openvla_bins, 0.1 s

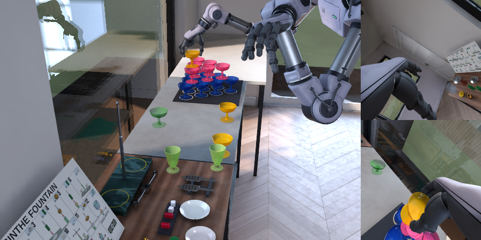R 58 -321 1857, 1 90 44, -99 5 -9, 64, tips 15 8 124, 24 87 125, 5 88 125, -12 43 56, -28 39 52. L 201 -142 941, -11 98 -16, 70 18 69, 96, tips 15 12 123, 26 -105 124, 5 -106 125, -16 -106 122, -40 -102 103. Base. Camera 762, -1 -90 -44

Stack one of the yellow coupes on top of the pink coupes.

134 119 144 128 125 127 131 128 128 128 128 128 128 128 128 128 128 128 128 128 128 128 128 128 128 128 128 128 255 128 128 128 128 128 128 128 128 128 128 128 128 128 128 128 128 128 128
